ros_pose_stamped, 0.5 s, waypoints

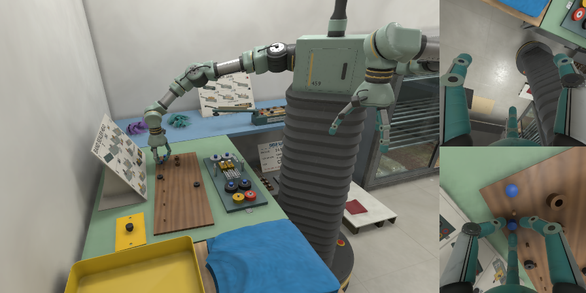R 300 -728 33, 0 0 -100, 26 96 0, 29, tips 0 -22 147, 19 11 147, -20 11 147. L 436 122 360, 0 0 -100, 0 -100 0, 142, tips 0 82 147, 71 -41 147, -71 -41 147. Base. Camera 1192 28 674, -80 -38 -46, -41 91 -4
right_pose: {position: {x: 0.3001, y: -0.7279, z: 0.0330}, orientation: {x: -0.133, y: -0.991, z: -0.002, w: 0.002}}
right_gripper: {position: 0.0287}
right_thumb: {thumb_x: 0.0000, thumb_y: -0.0220, thumb_z: 0.1466}
right_index: {index_x: 0.0194, index_y: 0.0113, index_z: 0.1465}
right_middle: {middle_x: -0.0196, middle_y: 0.0113, middle_z: 0.1466}
left_pose: {position: {x: 0.4355, y: 0.1219, z: 0.3600}, orientation: {x: -1.000, y: -0.001, z: 0.001, w: 0.001}}
left_gripper: {position: 0.1421}
left_thumb: {thumb_x: 0.0000, thumb_y: 0.0820, thumb_z: 0.1466}
left_index: {index_x: 0.0711, index_y: -0.0411, index_z: 0.1465}
left_middle: {middle_x: -0.0711, middle_y: -0.0410, middle_z: 0.1465}
base: {forward: 0.0000, left: 0.0000, turn_left: 0.000}

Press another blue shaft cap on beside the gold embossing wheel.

right_pose: {position: {x: 0.3001, y: -0.7286, z: 0.0271}, orientation: {x: -0.133, y: -0.991, z: -0.002, w: 0.002}}
right_gripper: {position: 0.0004}
right_thumb: {thumb_x: 0.0000, thumb_y: -0.0117, thumb_z: 0.1466}
right_index: {index_x: 0.0117, index_y: 0.0062, index_z: 0.1466}
right_middle: {middle_x: -0.0102, middle_y: 0.0060, middle_z: 0.1468}
base: {forward: -0.0002, left: -0.0001, turn_left: 0.000}
